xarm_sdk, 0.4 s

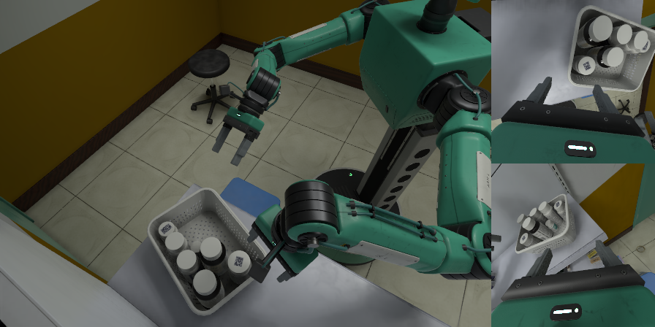R 705 196 1228, 63 54 -56, 41 -84 -35, 89. L 671 500 1263, 26 -8 -96, 42 -89 19, 84. Camera 735 688 1841, -10 -59 -80, -98 22 -4
right.set_servo_cartesian([704.9, 196.3, 1227.9, -148.1, -48.9, 0.7])
right.set_gripper_position(684)
left.set_servo_cartesian([671.4, 500.2, 1262.6, 168.9, -11.0, 27.7])
left.set_gripper_position(648)

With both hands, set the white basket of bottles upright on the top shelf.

right.set_servo_cartesian([663.8, 161.1, 1238.9, -148.3, -48.5, 0.8])
right.set_gripper_position(850)
left.set_servo_cartesian([627.2, 470.4, 1274.5, 168.9, -10.5, 27.7])
left.set_gripper_position(848)
